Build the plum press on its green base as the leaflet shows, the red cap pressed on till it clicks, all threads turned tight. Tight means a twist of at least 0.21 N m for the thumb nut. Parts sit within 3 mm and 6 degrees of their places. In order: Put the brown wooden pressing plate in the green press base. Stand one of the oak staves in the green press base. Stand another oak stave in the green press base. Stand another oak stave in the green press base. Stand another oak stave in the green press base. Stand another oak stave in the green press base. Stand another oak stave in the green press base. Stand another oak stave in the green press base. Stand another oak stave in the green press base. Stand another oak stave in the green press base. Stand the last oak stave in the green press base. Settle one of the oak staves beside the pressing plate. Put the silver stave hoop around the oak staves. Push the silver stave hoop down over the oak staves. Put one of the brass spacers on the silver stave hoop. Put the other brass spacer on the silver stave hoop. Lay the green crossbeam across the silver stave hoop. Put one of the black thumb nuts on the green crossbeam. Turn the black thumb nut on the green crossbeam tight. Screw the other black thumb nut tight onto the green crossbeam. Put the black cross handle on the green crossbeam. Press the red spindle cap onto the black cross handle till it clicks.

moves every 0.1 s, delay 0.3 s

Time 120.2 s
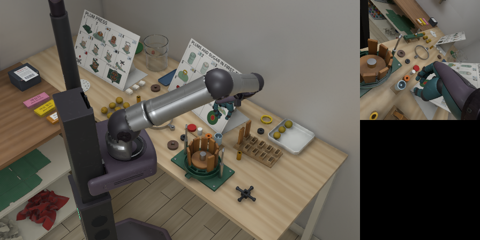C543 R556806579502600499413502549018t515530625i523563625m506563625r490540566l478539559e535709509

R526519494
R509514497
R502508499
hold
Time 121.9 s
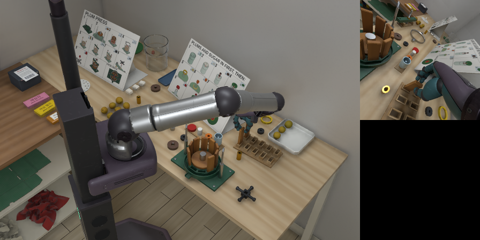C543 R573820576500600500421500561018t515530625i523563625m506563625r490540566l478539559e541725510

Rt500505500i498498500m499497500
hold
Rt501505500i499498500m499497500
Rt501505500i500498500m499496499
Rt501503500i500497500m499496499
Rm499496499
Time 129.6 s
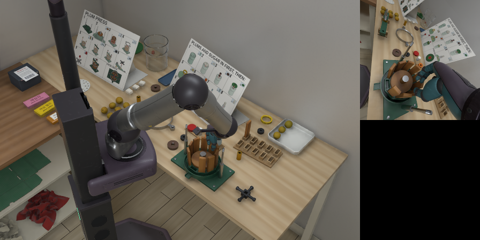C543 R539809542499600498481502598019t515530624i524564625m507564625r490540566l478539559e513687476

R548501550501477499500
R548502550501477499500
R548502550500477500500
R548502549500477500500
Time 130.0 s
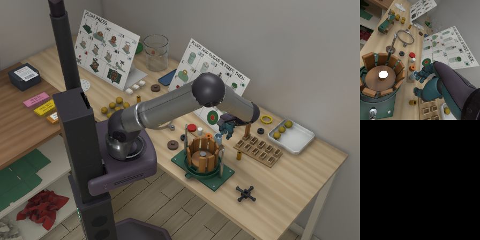C543 R554809558499600499457501590019t515530624i524564625m507564625r490540566l478539559e526696489

R546501547500478500500
R543501545501480499500
R533505534501484499500
R520511521
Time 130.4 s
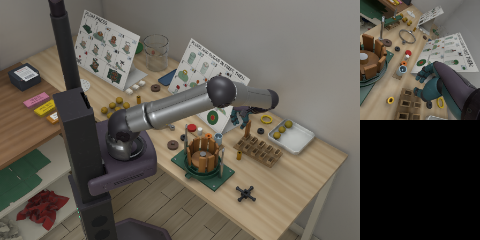C543 R572810576499600499433500575019t515530624i524564625m507564625r490540566l478539559e538715510

R509513508
hold
R500504500
hold
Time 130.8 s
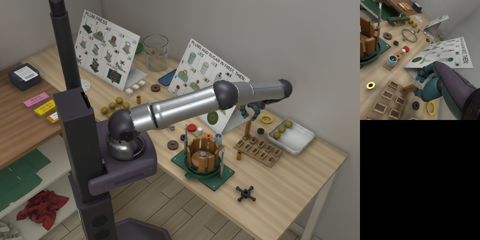C543 R581812586499600500422500563019t515530624i524564625m507564625r490540566l478539559e540730522

hold
hold
R499509499
R498518500
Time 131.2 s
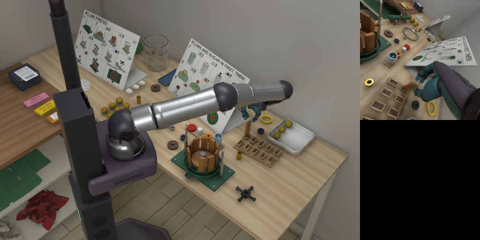C543 R582814587500600500422500562019t515530624i524564625m507564625r490540566l478539559e540731523

R498521500
R499517500
R499510499
hold
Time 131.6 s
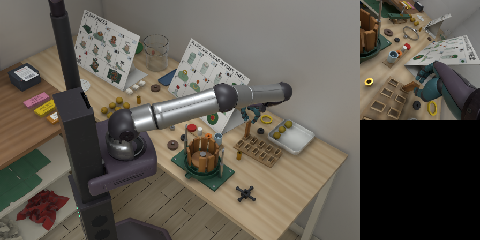C543 R582818587500600500422500562019t515530624i524564625m507564625r490540566l478539559e540733524

hold
hold
R499500499
hold
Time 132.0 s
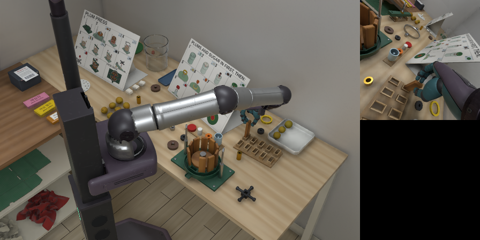C543 R582820587500600500422500562019t515530624i524564625m507564625r490540566l478539559e541735524

Rt500504500i498498500m499497500
Rt500503501
Rt500504501m499497500
Rt500505500i499498500m499496499
Rt500505499i500498500m499496499
Ri500498500m499496499
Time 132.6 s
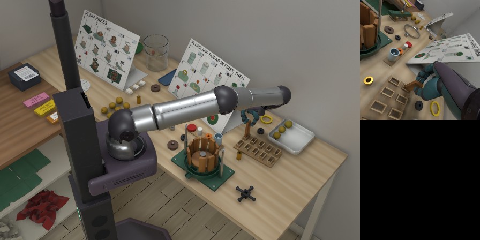C543 R582821587500600500422500562015t515532625i522562625m506561625r490540566l478539559e541735524

Rt500503500i500498500m499496499
Rt500505499i500497500
Rt501508499m499496499
Rt500509498i500496499m500496498
Rt500508498i499495499m500495498
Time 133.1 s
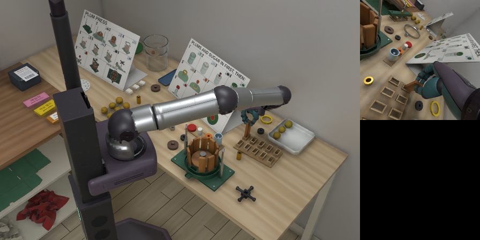C543 R582821587500600500422500562008t515536625i522560625m504557624r490540566l478539559e541735524

Rt499505498
Rt499503499m501495498
hold
hold
R499487499
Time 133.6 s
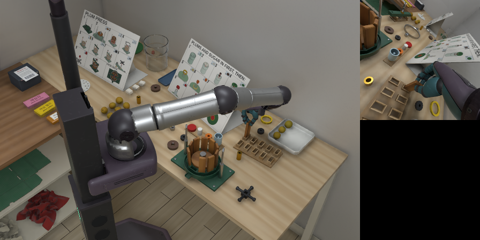C543 R582821587500600500422500562006t515537625i521558626m503557624r490540566l478539559e541735524

R499475499500502500500
R499468499500509500500
R499469499500516500500
R499472499500521500500
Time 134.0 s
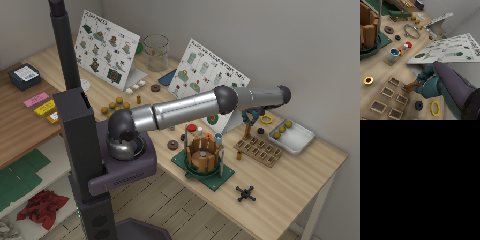C543 R582819587500600500422500562007t514535625i521557625m504556624r490540566l478539559e540733523

R499474499500523500500
R499475499500524500500
R499476499500524500500
R499476499501525500500
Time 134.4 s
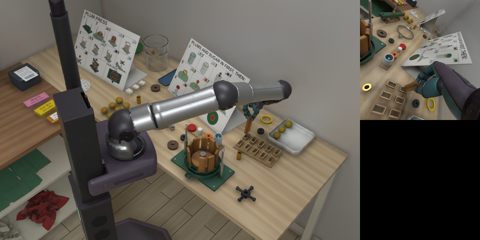C543 R582810587500600500433500574007t514535625i521557625m504556624r490540566l478539559e539723518

R499476499501525499500
R499475499501525499500
R499475499500524500500
R499475499500524500500
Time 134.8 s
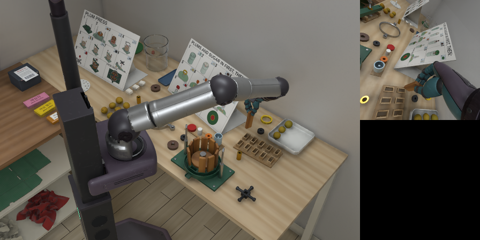C543 R582803587500600500455500589007t514535625i521557625m504556624r490540566l478539559e536712512

R499477499500523500500
R499483499501517500500
R499490499501510500500
hold
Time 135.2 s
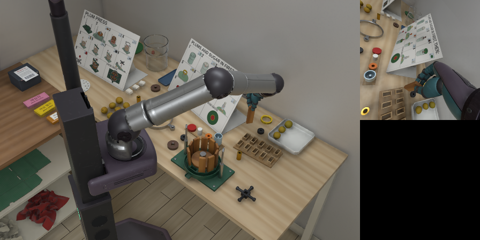C543 R582795587500600500480500598007t514535625i521557625m504556624r490540566l478539559e531702509

hold
hold
hold
B497500500
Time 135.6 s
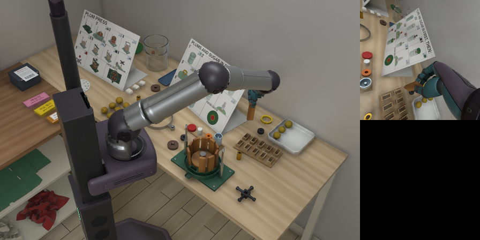C543 R582792587500600500491500600007t514535625i521557625m504556624r490540566l478539559e529699508

B488502500
B474505500
B460508500
B450511500
B443512500
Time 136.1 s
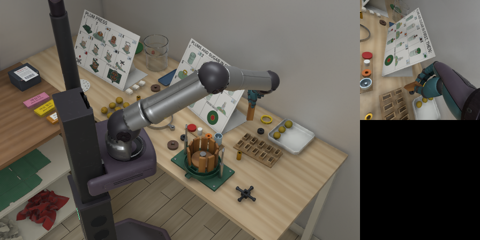C543 R579792586500600500492500600007t514535625i521557625m504556624r490540566l478539559e524698506

B439512500
R500500500 B438512500
B442512499
B448511499
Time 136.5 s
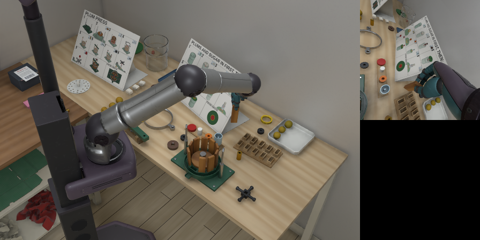C543 R557792581500600500491500600007t514535625i521557625m504556624r490540566l478539559e500698501

B458509500
B469506500
B483503500
hold
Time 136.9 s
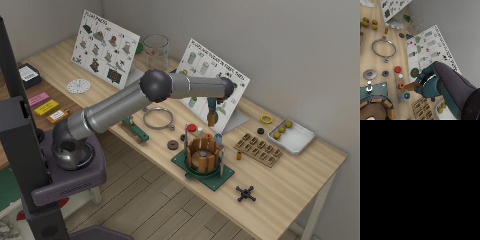C543 R533792574500600500492500600007t514535625i521557625m504556624r490540566l478539559e478699495

hold
hold
hold
hold
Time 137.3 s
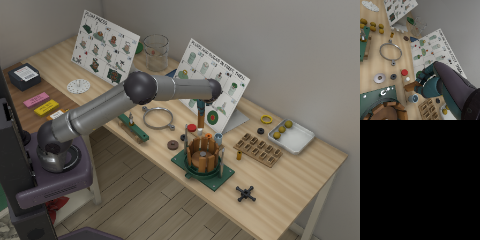C543 R527792573500600500492500600007t514535625i521557625m504556624r490540566l478539559e474699494

hold
hold
hold
R496490487499508500500
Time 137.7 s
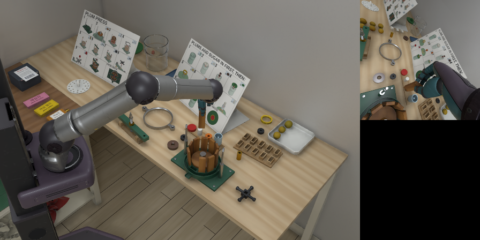C543 R527792573500600500492500600007t514535625i521557625m504556624r490540566l478539559e474699494

R493482474499515500500
R491480460498522500500
R489485453498525501500
R489492450498526501500
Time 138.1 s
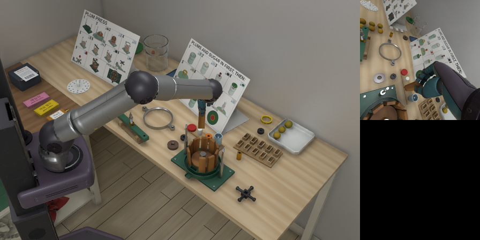C543 R527790570500600500498500600007t514535625i521557625m504556624r490540566l478539559e472695492

R489496449498526502500
R489497449498526502500
R489497448498526502500
R488497448498526501500
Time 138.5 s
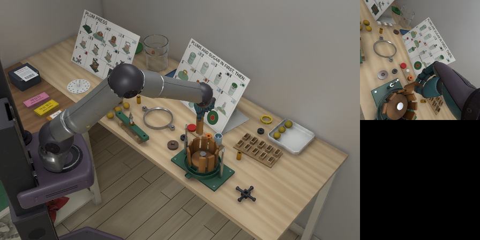C543 R523786555499600498525502597007t514535625i521557625m504556624r490540566l478539559e462684485

R488499450498525501500
R491506463499518501500
R495512479
R498512491
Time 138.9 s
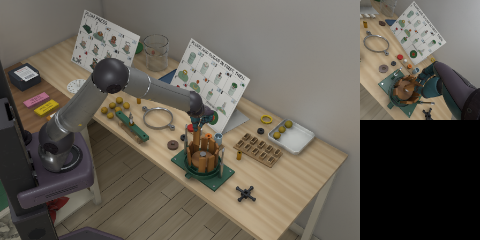C543 R520786539496600497551505586007t514535625i521557625m504556624r490540566l478539559e452677481

hold
R498503499499501500500
hold
hold
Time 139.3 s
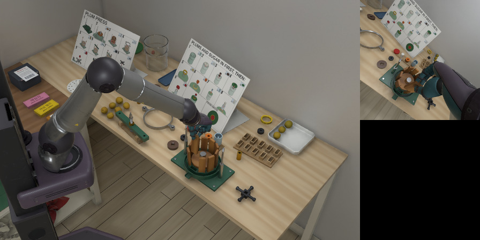C543 R519789534495600497558505581007t514535625i521557625m504556624r490540566l478539559e451676480

hold
R500504499501502500500
R500510499501504500500
R500524499
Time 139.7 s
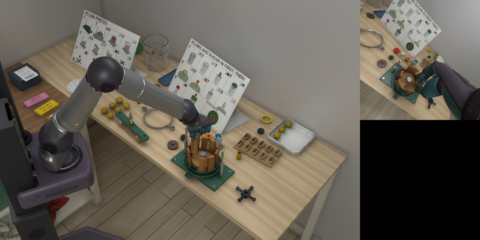C543 R519789534495600496559506581007t514535625i521557625m504556624r490540566l478539559e451676480

R500537500
R500546500
R499549500
R499543499
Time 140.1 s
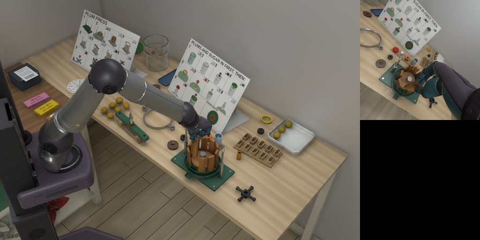C543 R519795534495600497561505579007t514535625i521557625m504556624r490540566l478539559e455679480

R499534499
R499526500
R499521500
R499519500
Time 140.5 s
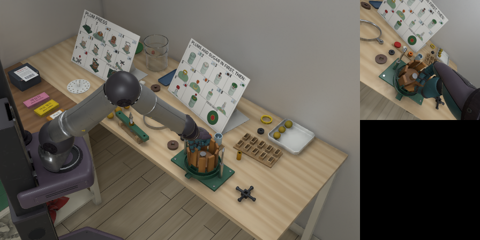C543 R519809534495600497561505579007t514535625i521557625m504556624r490540566l478539559e464688477

R499517500
R499512500
hold
hold
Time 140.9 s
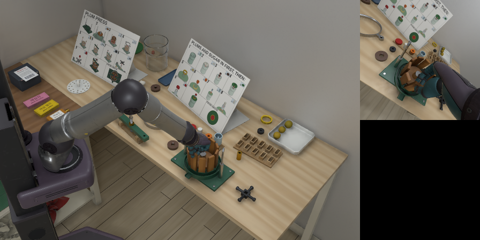C543 R519816534495600497561505579007t514535625i521557625m504556624r490540566l478539559e468693475

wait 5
R500500500
hold
hold
hold
Rt500503499i500498499
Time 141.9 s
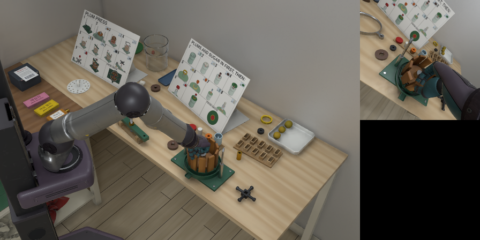C543 R519818534495600497561505579007t514535625i521557625m504556624r490540566l478539559e469694475

R499498499t500501500i500499500m500499500
R499486499t500499500i500501500m500501500
R499473499t500497500i500504500m500504500
R499461500t500495500i499506500m500506500
R498456500t500494499i501507500m501508501
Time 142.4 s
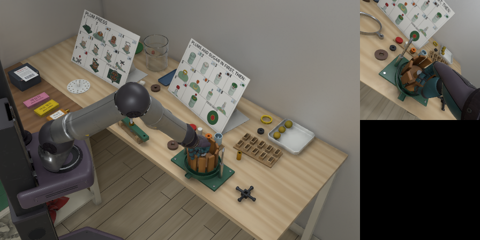C543 R519817534495600497561505579008t514533626i521557626m504556624r490540566l478539559e469694475

R499455500t501497499i502504500m501504501
R499457499m501502501
R499468499t501501499i502500500m501500500
hold
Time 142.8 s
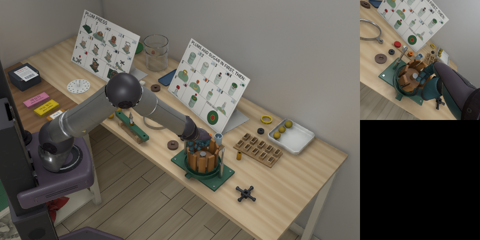C543 R519804534495600497561505579021t514528625i522564625m505563625r490540566l478539559e461685477

R499492500t500501500
hold
hold
hold
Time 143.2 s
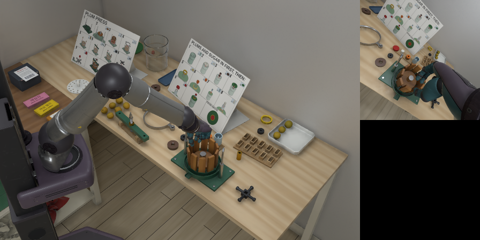C543 R519797534495600497561505579020t515529624i524564625m506563625r490540566l478539559e456680479

R496502502500507499500
R493504505501514499500
R490506508501519499500
R490507509501521499500
R490508509500522498500
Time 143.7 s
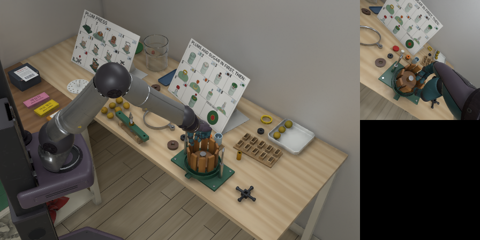C543 R519797535495600497564505577019t515530625i524564625m506563625r490540566l478539559e455679480

R490508508500522498500
R490510508500522498500
R491512507500522498500
R492516506500522498500e498502539
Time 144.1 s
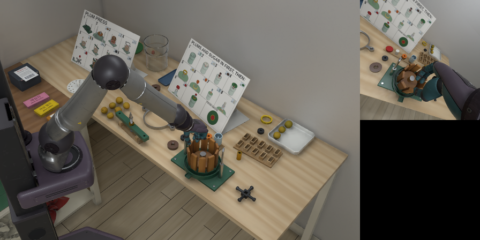C543 R516799538496600499580504561019t515530625i524564625m506563625r490540566l478539559e453677489

R493520506500522498500e502507537
R494527504499522498500e510513533
R495532502499520498500e516519528
R496532500499514498500e520520519
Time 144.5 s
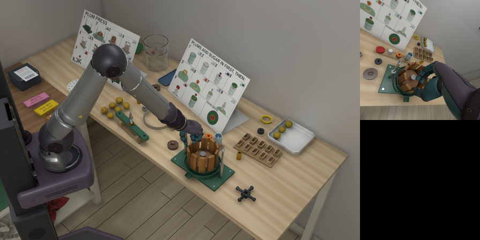C543 R514804540498600501592502540019t515530625i524564625m506563625r490540566l478539559e452677501

R497528500e520519509
R498519499
R499512500
R500506499
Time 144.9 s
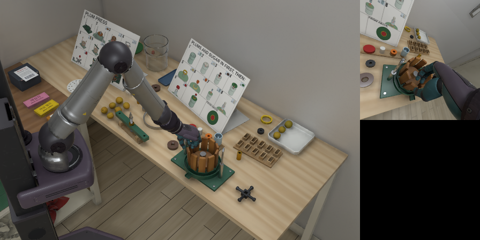C543 R513813541500600500598500521019t515530625i524564625m506563625r490540566l478539559e457683508

R500503499
hold
hold
hold
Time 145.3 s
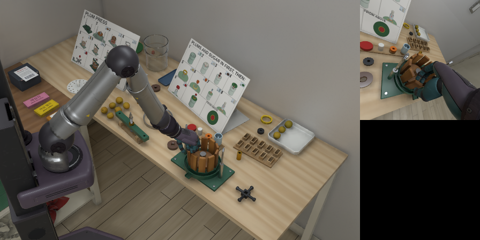C543 R512817541500600500598500520019t515530625i524564625m506563625r490540566l478539559e460685508

Rt500505500i500495500m500496501
hold
Rt500505500i500495500m500496500
Rt500505500i500499500m500499500
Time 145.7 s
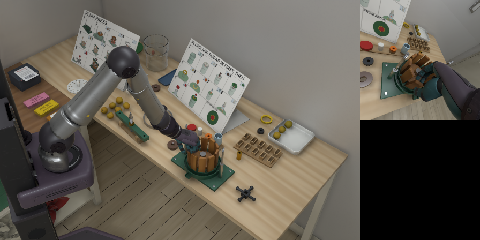C543 R512818541500600500598500520018t515530625i524563625m506563625r490540566l478539559e460685508

Rt500505500
Rt500505500
Rt500502499i500498499m500498499
Rt500504498i499496499m500496498r500500499
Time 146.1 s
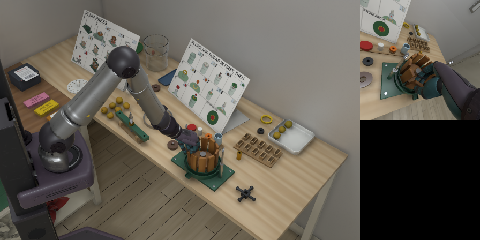C543 R513818541500600500598500520009t515536625i524560626m506560626r490540566l478539559e460685508

Rt500508497i499494498m500494497r500500497l501500497
hold
Rm500495498r500500497
R500499500r500500497l501501497
R502499500
R504499500r500500497
